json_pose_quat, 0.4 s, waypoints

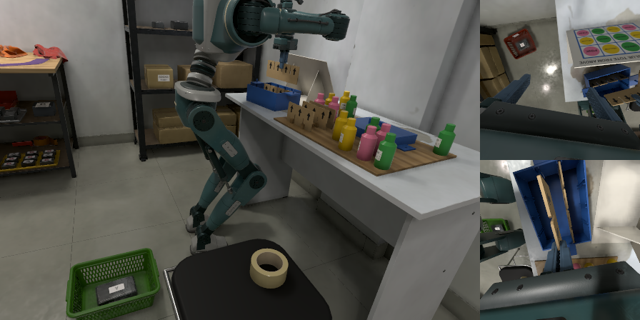R 328 24 946, 0 1 -100, 96 27 0, 3. L 482 351 1108, 1 0 -100, -26 -97 0, 110. Base. Camera -363 -1237 1119, 34 84 -43, 94 -34 7
{"right": {"position": [0.328, 0.024, 0.946], "rotation": [0.004, -0.603, -0.798, -0.004], "gripper": 0.003}, "left": {"position": [0.482, 0.351, 1.108], "rotation": [0.001, 0.992, -0.129, 0.006], "gripper": 0.110}, "base": [0.000, 0.000, 0.000]}

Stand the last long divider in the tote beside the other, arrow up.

{"right": {"gripper": 0.000}, "base": [-0.031, 0.043, -0.007]}
